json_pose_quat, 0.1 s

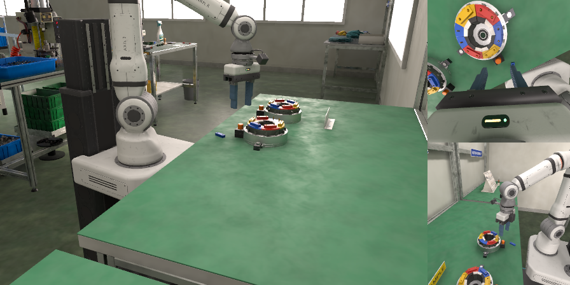R 329 179 110, 0 0 -100, -29 -96 0, 51. Base. Camera 848 -796 389, -50 79 -35, 84 54 1
{"arm": {"position": [0.329, 0.179, 0.110], "rotation": [0.001, 0.989, -0.148, 0.001], "gripper": 0.051}, "base": [0.000, 0.000, 0.000]}

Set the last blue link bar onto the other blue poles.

{"arm": {"position": [0.306, 0.164, 0.080], "rotation": [0.000, 0.989, -0.147, 0.001], "gripper": 0.025}}
